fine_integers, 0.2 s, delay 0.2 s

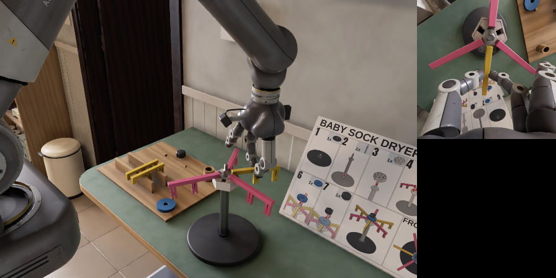R 584 -111 1058, 2 6 -100, 48 88 6, 6, tips 0 -16 176, 30 112 168, 0 13 178, -30 113 167. Base. Camera -2 -524 1497, 63 62 -46, 70 -71 1
58406,-11132,105784,7696,30339,946,613,0,-1612,17550,3034,11160,16783,0,1331,17786,-3034,11326,16662,0,0,0

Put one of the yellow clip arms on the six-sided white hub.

58411,-11133,105800,7828,30302,946,935,0,-1866,17558,3034,11169,16777,0,1558,17799,-3034,11360,16684,11,0,2
